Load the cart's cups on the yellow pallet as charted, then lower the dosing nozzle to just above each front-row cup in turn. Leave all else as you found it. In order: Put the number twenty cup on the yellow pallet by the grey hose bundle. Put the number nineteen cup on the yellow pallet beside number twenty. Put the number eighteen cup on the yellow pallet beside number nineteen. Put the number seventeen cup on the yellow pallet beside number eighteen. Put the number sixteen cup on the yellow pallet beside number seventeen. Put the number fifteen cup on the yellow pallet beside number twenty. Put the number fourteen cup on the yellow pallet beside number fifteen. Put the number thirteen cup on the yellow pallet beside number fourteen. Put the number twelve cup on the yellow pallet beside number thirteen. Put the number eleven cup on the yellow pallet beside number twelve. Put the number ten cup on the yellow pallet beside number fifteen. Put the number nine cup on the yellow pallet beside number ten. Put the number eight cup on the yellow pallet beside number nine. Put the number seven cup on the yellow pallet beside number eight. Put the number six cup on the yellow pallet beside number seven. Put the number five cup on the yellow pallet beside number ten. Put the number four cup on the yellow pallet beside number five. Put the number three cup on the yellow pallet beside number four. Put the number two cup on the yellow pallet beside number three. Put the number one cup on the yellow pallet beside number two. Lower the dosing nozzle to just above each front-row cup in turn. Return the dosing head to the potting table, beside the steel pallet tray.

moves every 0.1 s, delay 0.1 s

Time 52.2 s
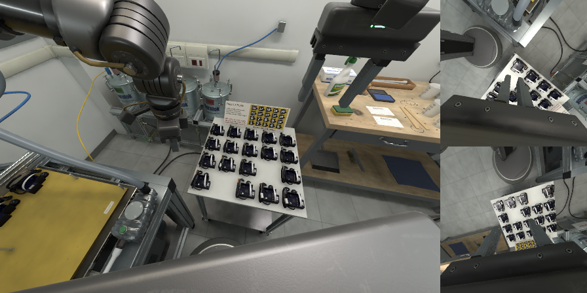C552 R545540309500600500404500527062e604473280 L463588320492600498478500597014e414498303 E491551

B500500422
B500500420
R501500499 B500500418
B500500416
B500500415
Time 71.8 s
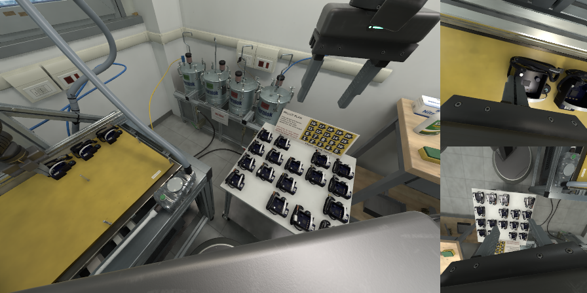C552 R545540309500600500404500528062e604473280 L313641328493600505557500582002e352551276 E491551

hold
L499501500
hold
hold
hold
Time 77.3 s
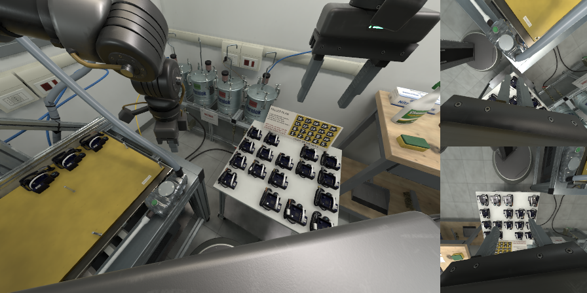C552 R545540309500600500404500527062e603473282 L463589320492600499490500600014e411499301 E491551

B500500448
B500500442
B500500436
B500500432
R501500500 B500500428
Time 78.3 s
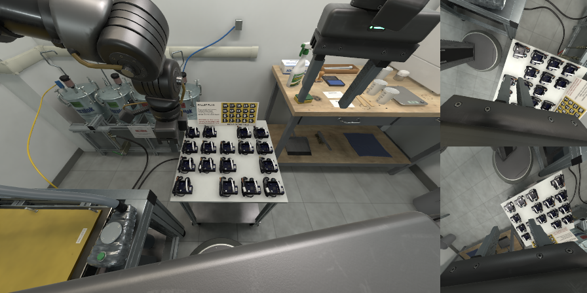C552 R545540309500600500404500528062e602473283 L463589320492600499490500600014e410499300 E491551

B500500418
R500499499 B500500418
L500500499 B500500420
B500500421
B500500424
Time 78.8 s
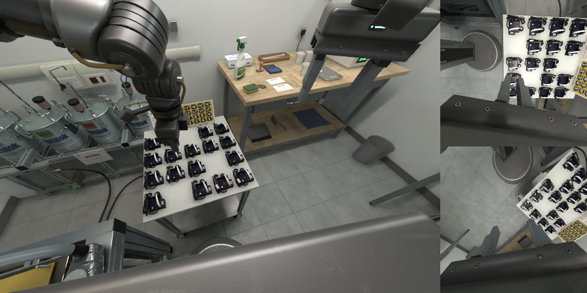C552 R545540309500600500404500527062e602473283 L463589320492600499490500600014e410499300 E491551

B500500427
B500500431
B500500436
B500500442
B500500447
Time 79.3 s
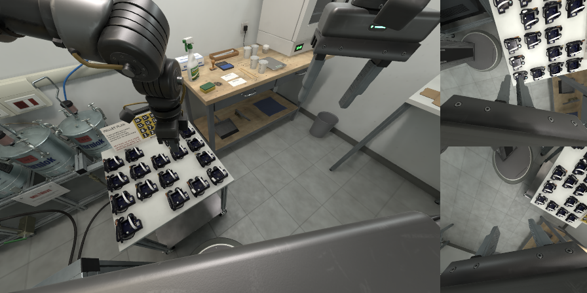C552 R545540309500600500404500527062e602473282 L463589320492600499490500600014e411499301 E490551

B500500453
R499500500 L499500500 B500500460
B500500467
L498500500 B500500473
R498500500 B500500481
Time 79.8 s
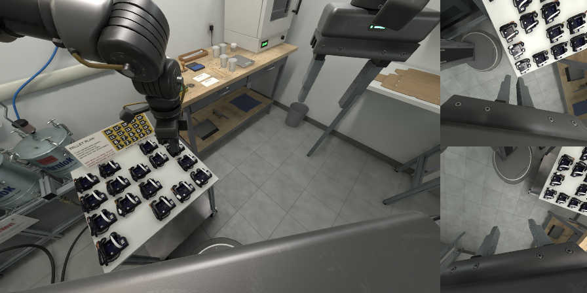C552 R545540309500600500404500527062e603473281 L463589320492600499490500600014e412499302 E490551

B500500488
L499500499
hold
hold
hold
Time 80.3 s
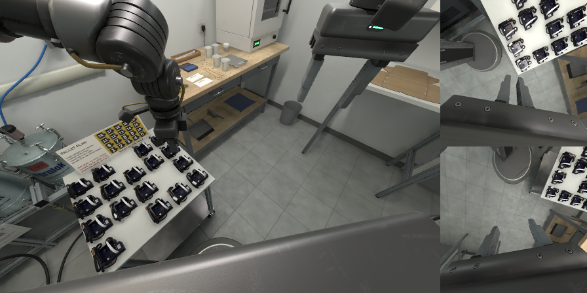C552 R545540309500600500404500527062e604473280 L463589320492600499490500600014e413499303 E491551

hold
L503510503500497500500e506502503
L506523507500493500500e512506507
L509538513500488500500e517520516
L512550518500484500500e519535523
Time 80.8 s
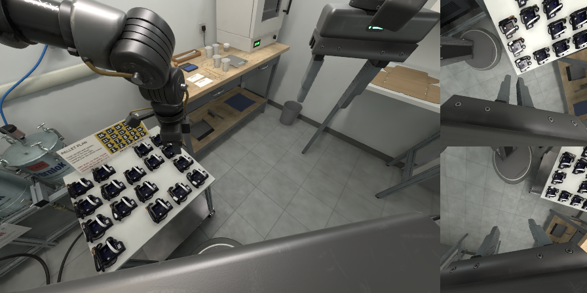C552 R545540309500600500404500527062e604473280 L465595322492600499484500599014e415500305 E491551

L514559520500481500500e521546526
L516563521500479500500e521553525
L516564521500478500500e520559523
L515562520501478500500
L513554517501480500500
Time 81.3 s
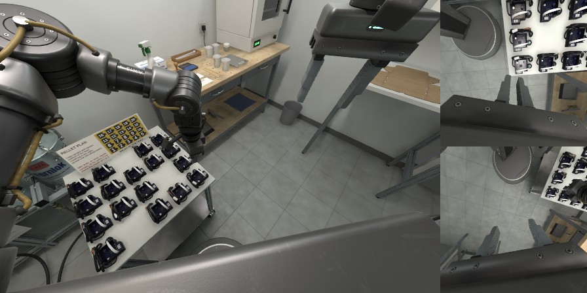C552 R545540309500600500404500528062e604473280 L472625332492600495451501587014e425523316 E491551

L510546513501482500500
L508543511501487500500
L508545511501493500500
L508550511501496500500e520537501
L508552511500496500500
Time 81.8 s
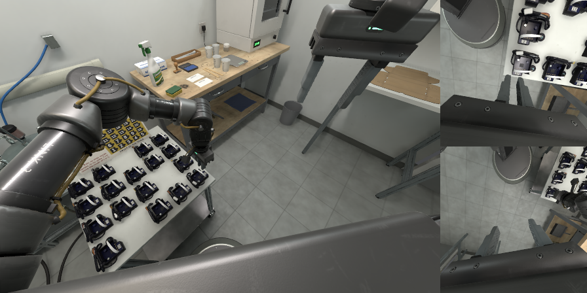C552 R545540309500600500404500527062e604473280 L477649338493600494433500574014e434545320 E491551

L506543508500497500500
L504530505501498499500
L502515503
L501505501
L500500500500500500500
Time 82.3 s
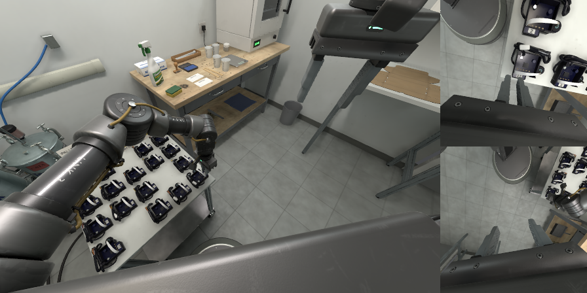C552 R545540309500600500404500527062e604473280 L479665342494600494430500571014e441560319 E490551

L500500499
hold
hold
L493503493
L487507486500499500500
